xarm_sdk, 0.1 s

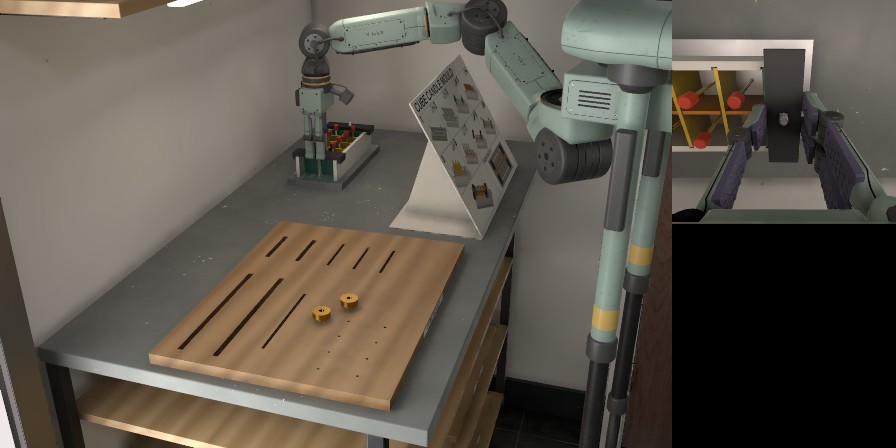R 807 -12 86, 0 1 -100, -20 98 1, 33. Base. Camera -162 1417 690, 50 -76 -42, -85 -53 -3
arm.set_servo_cartesian([807.1, -11.9, 85.8, 179.6, 0.2, -168.6])
arm.set_gripper_position(237)
base.move(0.0, 0.0, 0.0)

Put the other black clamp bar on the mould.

arm.set_servo_cartesian([807.2, -11.9, 85.8, 179.6, 0.2, -168.6])
arm.set_gripper_position(309)
base.move(-0.1, 0.0, 0.0)
